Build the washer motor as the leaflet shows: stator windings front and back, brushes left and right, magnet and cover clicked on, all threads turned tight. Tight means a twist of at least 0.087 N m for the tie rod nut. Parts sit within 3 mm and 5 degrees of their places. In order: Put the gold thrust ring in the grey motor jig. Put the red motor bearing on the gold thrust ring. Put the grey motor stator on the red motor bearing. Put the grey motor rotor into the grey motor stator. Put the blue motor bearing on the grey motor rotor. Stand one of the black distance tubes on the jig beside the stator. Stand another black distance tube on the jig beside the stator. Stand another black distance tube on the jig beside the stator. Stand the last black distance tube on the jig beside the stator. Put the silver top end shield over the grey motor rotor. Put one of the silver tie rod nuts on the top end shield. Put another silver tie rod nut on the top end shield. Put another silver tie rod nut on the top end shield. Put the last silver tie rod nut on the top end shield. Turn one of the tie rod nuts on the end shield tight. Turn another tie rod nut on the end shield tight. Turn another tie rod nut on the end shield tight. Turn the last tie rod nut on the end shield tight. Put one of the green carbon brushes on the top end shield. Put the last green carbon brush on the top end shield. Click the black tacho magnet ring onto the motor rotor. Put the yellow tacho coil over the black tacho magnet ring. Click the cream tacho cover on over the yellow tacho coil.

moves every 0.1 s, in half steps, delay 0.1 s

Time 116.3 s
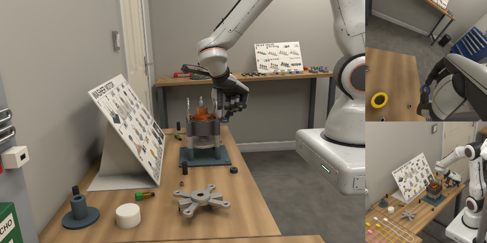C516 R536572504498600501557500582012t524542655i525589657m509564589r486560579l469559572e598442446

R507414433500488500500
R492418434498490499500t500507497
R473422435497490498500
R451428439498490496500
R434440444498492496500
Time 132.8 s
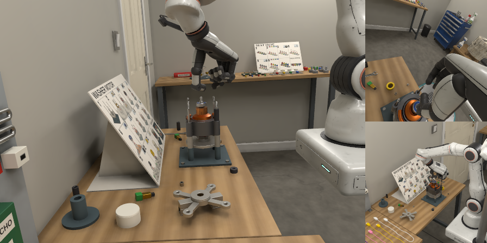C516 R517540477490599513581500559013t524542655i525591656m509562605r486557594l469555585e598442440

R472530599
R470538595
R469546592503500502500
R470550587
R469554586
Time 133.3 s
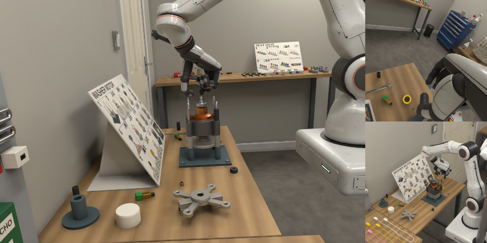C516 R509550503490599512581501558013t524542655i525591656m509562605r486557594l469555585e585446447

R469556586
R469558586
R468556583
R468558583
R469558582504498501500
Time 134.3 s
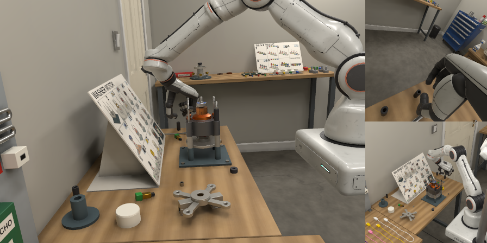C516 R493580545491599513581500559013t524542655i525591656m509562605r486557594l469555585e558469470

hold
hold
hold
R501500498
hold
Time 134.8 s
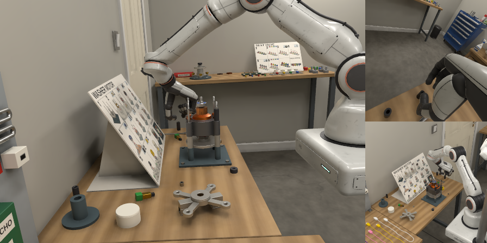C516 R492582546490598514581500559013t524542655i525591656m509562605r486557594l469555585e556471471

R502498497
R502498497
hold
hold
R498512499
R496524499
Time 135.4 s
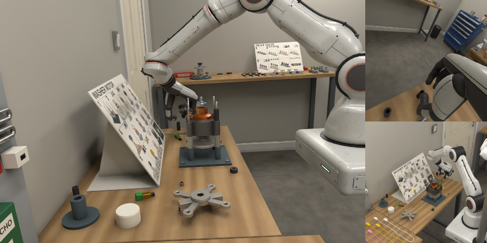C516 R492582546490598514581500559013t524542655i525591656m509562605r486557594l469555585e556471471

R497528500
R499524502
R500518500499500502500
R500510500
R502504501
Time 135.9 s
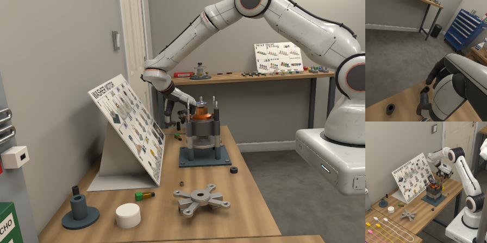C516 R491589546490599514581500559013t524542655i525591656m509562605r486557594l469555585e554474472

hold
hold
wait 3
R503496500
hold
hold
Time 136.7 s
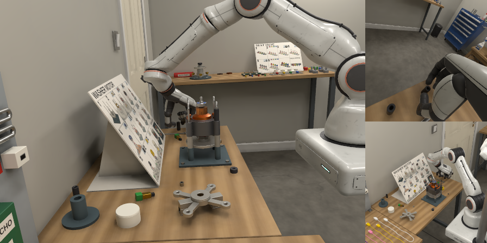C516 R491589547489599513581501559013t524542655i525591656m509562605r486557594l469555585e554474472

hold
Rt500505500i500495501
R501498498
Ri500495500
Rt500503500i501494500
Ri501494500
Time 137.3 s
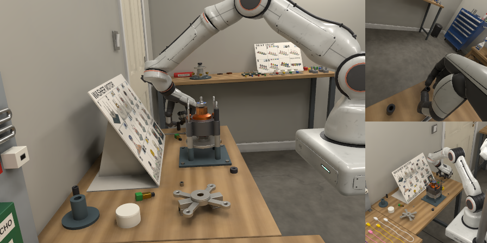C516 R491589547489599513581501559006t524546655i525586657m509562605r486557594l469555585e554474472

Rt500503500i501494500
Rt500503500i500494500
Rt500500499i500498499l501500499
Rt501503498i501497497m500500497r500501497l501501497
Rt501505497i501495496m500499495r500500496l501501496
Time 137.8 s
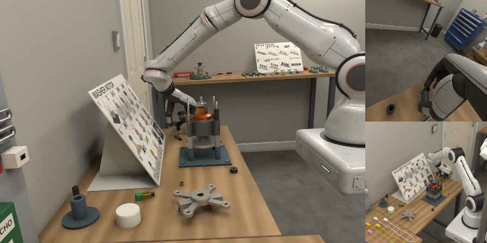C516 R491589547489599514581501559002t524548655i526580658m509562605r486557594l470555585e554474472

Rr500500496l501501496
Rt501506498i501494498m500500495r500500496l501501496
Rt500506498m500500495r500500496
Rr500501496l501501497
Rm500500496r500501496l500501497
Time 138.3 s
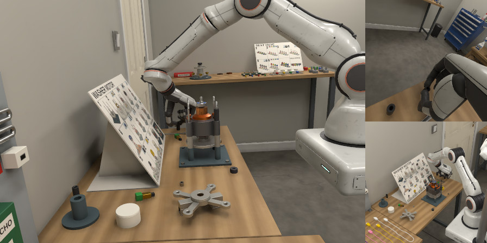C516 R491589547489599513581501559000t524549654i526580657m509561597r486557587l470557578e554474472

R501490498t501506498m500500496r500501496l500501497
R501478498
R503464490500496500500m500501496r500501497l500501497
R505452476500492500500
R509442454500484500500m500502498r500502498l500501498
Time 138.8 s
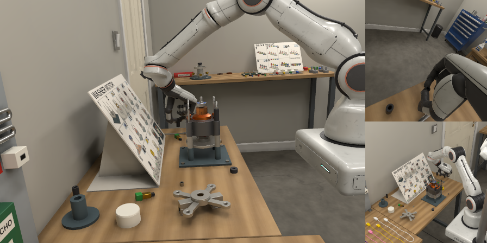C516 R491584545489599513580501560001t524549654i526580657m509562591r486558582l469559574e555472471

R512434430500476500500
R516432415500472500500m500501499r499502498
R515434412501472498500
R515436412501470498500
R515436412498470499500
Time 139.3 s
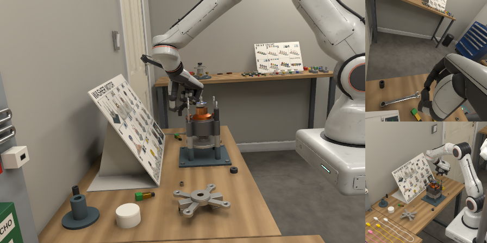C516 R494566525486598511563500578001t524549654i526580657m509564589r486561580l469560572e570455458

R515438412498470499500
R515436412498470499500
R515438412498470499500
R515436412497470500500
R514440411496472499500
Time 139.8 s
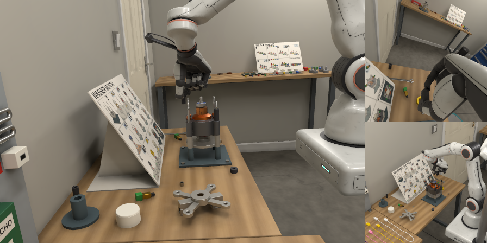C516 R498549501483598507538499593001t524549654i526580657m509564589r486561579l469560572e591444445

R514444411497470498500
R512462424498474499500
R507480440497482500500
R503494462497490500500
R502500484
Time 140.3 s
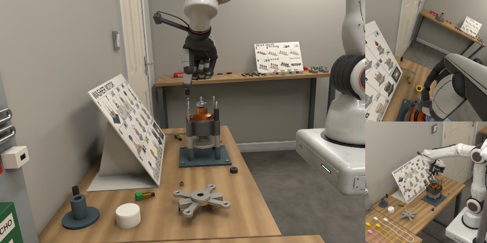C516 R501539480482598503516500599001t524549654i526580657m509564589r486561579l469560572e609440440

R501500498498498499500
hold
hold
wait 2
R499500502
hold
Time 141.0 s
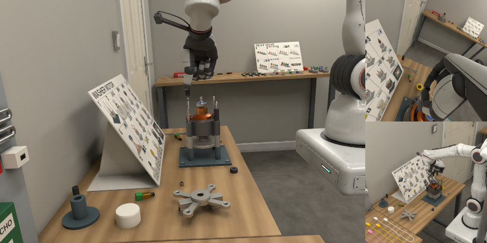C516 R501539479483598502515500599001t524549654i526580657m509564589r486561579l469560572e610440440

hold
hold
R502504501501500498500
R502510501504500498500
R502514501
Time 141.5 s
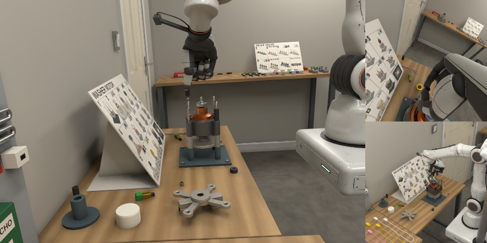C516 R501540479483599503515500599001t524549654i526580657m509564589r486561579l469560572e609440440

R502516501
R502518501
R502522501
R502532501
R500540500
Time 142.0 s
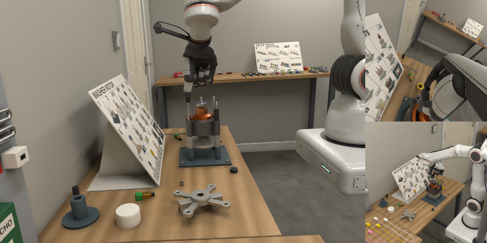C516 R501545480484599504515498599001t524549654i526580657m509564589r486561579l469560572e607440440

R500540500
R502534501
R502524501
R502516501
hold
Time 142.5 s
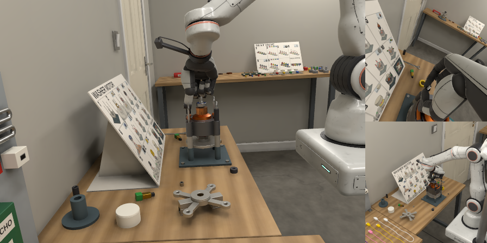C516 R501555480484599504515498599001t524549654i526580657m509564589r486561579l469560572e602441440

R502502501
hold
hold
Rt501504499i500496498
Rt500501499i500498499
R500498500t500499500i500501500
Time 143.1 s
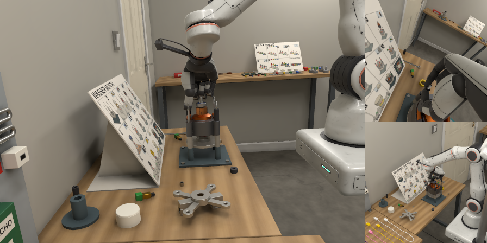C516 R501556480484599504515498599002t525549655i526580657m509564589r486561579l469560572e601441440

Rt500499500
Rt500498500i500502500
Rt500498500i500502500
Rt500494500i499507499m500499503r500499502l500499502
Rt500494500i499510499m500499508r501496504l500500504
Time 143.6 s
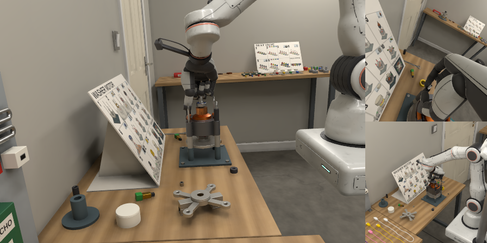C516 R501555479484599504515498599006t524546655i526583657m509564589r486560580l469560572e601441440

Rt500497500i499508500m500497510r500498508l500499505
Rm500499510r500499506l501497508
Rm499500508r500500504
Rr500500503l501499503
Rr500500503l501500502
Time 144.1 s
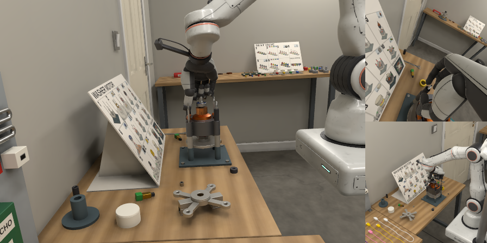C516 R501555479484599504515498599014t524542655i525592657m509561603r486557588l469556582e601441440

Rm500500501r500500503l501500502
Rm500500501r500500503
Rr500500503l500499502
R502498501
R502484501
R503468500
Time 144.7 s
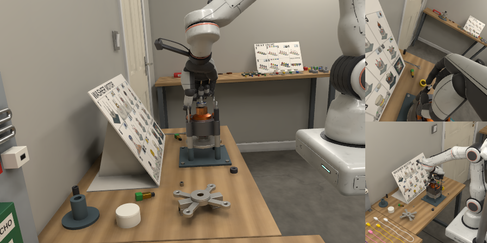C516 R501555480484599504515498599014t524542655i525592657m509561605r486557593l469555585e601441440

R503450500
R499442504
R488452516
R477472535500498500500
R467504558498494499500
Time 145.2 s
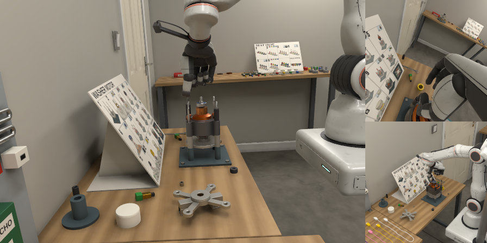C516 R500543481483598504515499599014t524542655i525592657m509561605r486557594l469555585e606440440

R464526575500492500500
R463542584500490500500
R464546585500490503500
R465546584500492503500
R467546582500492503500
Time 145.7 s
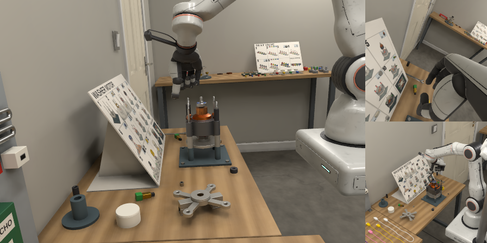C516 R490550500484599501507500600014t524542655i525592657m509561605r486557594l469555585e594443445

R467548582502492504500
R467550585502492504500
R467548582503490502500
R467548582503490502500
R468548581500492503500
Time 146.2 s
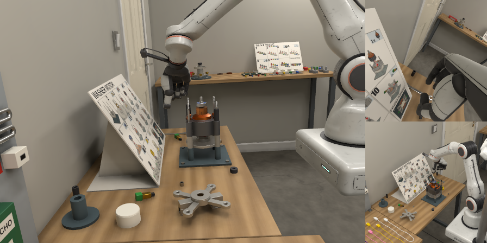C516 R480564523484599499498501600014t524542655i525592657m509561605r486557594l469555585e579449455

R467550582500492503500
R467548578502492504500
R469550572503494502500
R475542551503496502500
R483530530502498504500
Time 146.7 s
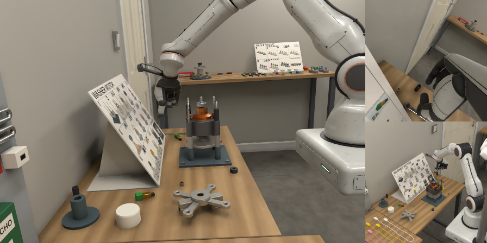C516 R471578545484599497491502600014t524542655i525592657m509561605r486557594l469555585e566461469

R493512512
R500504503502500501500
hold
hold
hold
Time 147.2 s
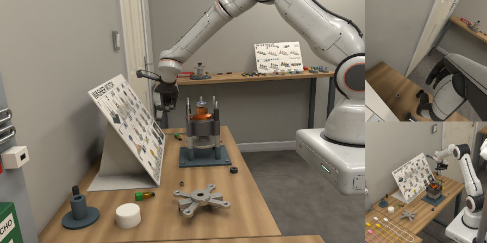C516 R468582549483598497489501599014t524542655i525592657m509561605r486557594l469555585e564465472

hold
R501496498
R501496496
hold
hold
hold
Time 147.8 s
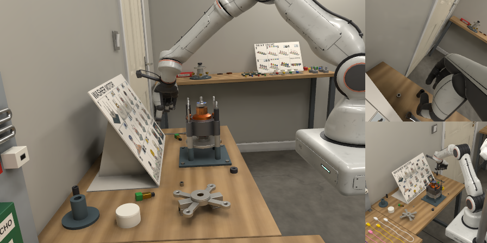C516 R468582548483598498490501599014t524542655i525592657m509561605r486557594l469555585e564464471

R500510500
R497524500502498501500
R496528499
R497522498
R500516497
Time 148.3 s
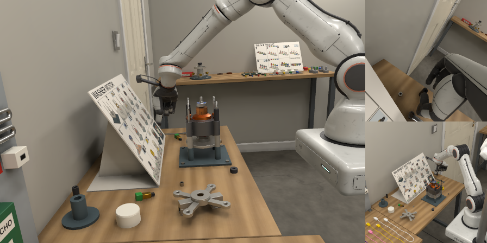C516 R467587549482598498489500599014t524542655i525592657m509561605r486557594l469555585e562466472

R501510498
R501504498
hold
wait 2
Rt500505500i500494500
hold
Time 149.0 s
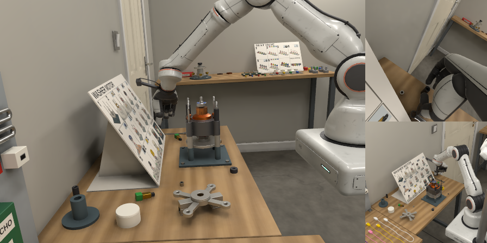C516 R467589548482598498489500599014t524542655i525592657m509561605r486557594l469555585e561468473

Ri500494499
Rt500502500i501494499
Ri501494500
Rt500502500i501495500
Rt500503500i500495500
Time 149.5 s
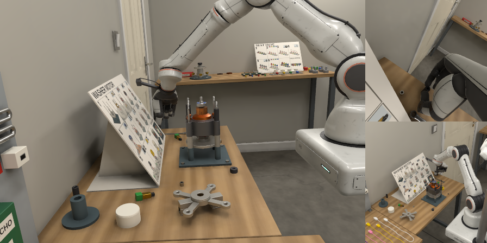C516 R467589548482598498489500599004t524547655i526584657m509561605r486557594l469555585e561468473

Rt500499500i500499500
Rt500501498i500497498m500500499r500500499l501500499
Rt501504498i501495497m500500496r500500496l501501496
Rt501505498m500500495
Rt501506498i501495498m500500495r500500496l501501496
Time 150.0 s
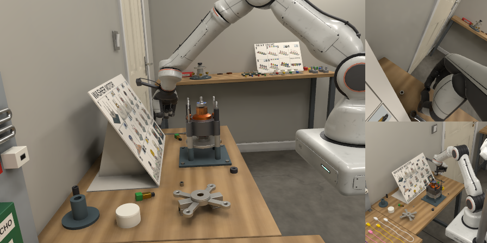C516 R467589548482598498489500599002t524548654i526581656m509561603r486557592l470555584e561468473

Rm500500495r500500496l501501496
Rm500500496r500500496
Ri501495498m500500496r500501496l500501497
R500492500m500500496r500501496l500501497
R500480500t501506498m500500496r499501496l500501497
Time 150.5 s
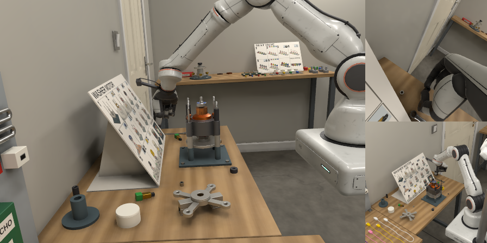C516 R467589548482598498489500599001t524549654i526580656m509562596r486558585l470557577e561468473

R506466495m500501496r499501496l500501497
R515454484500502500500
R528450466500504500500m500502498r500502498l500501498
R543448445500506500500
R554448430500506500500
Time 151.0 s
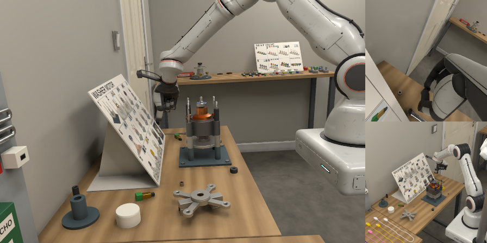C516 R470580545482598498490500600001t525549654i526580657m509563590r486559580l469559573e566462469

R559448427498508499500r499502499
R559452427498508499500
R560452425498508499500
R560452425497508498500
R559452427497508498500
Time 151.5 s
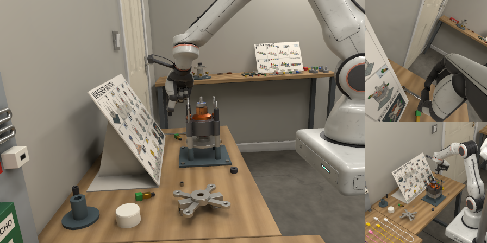C516 R485566526481598501498499600002t525549654i526580657m509564589r485561579l469559572e583448455

R559452424498506496500
R559454424498506496500
R559454427497508498500
R560454425497508498500
R560454425497508498500
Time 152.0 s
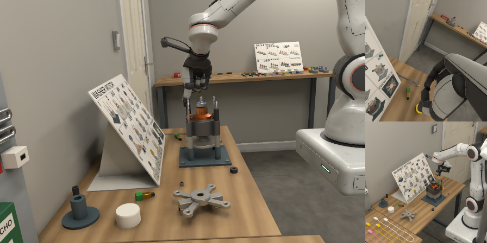C516 R501553506481598502505499600002t524549654i526580657m509564589r485561579l469559572e603441444

R558454426497508498500
R558456426497506498500
R558462428497506498500
R550472440497506498500
R536486455497504498500
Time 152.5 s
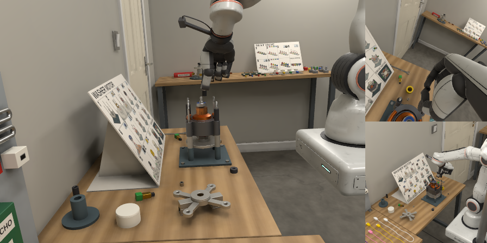C516 R517541486481598503512499599002t524549654i526580657m509564589r485561579l469559572e626440439

R521498471498502496500
R510502487498502496500
hold
hold
hold
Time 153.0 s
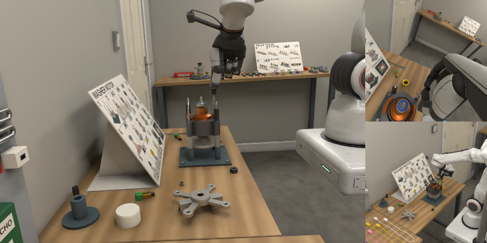C516 R522539479482598503515499599002t524549654i526580657m509564589r485561579l469559572e631441440

hold
hold
R499500502
R499502502
hold
hold
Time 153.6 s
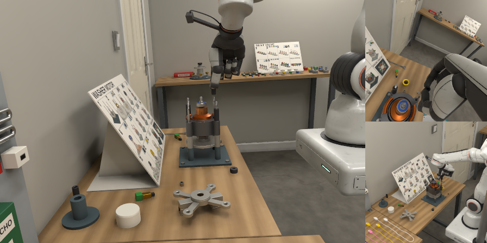C516 R522540479482598503515500599002t524549654i526580657m509564589r485561579l469559572e631441440

hold
R498502499501500498500
R497506498504500498500
R498512499
R500514500501500498500
R500518500
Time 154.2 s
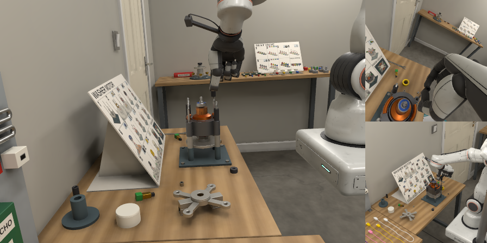C516 R522542479484599505515498599002t524549654i526580657m509564589r485561579l469559572e629441440

R500524500
R502534501
R500540500
R500538500
R500534500
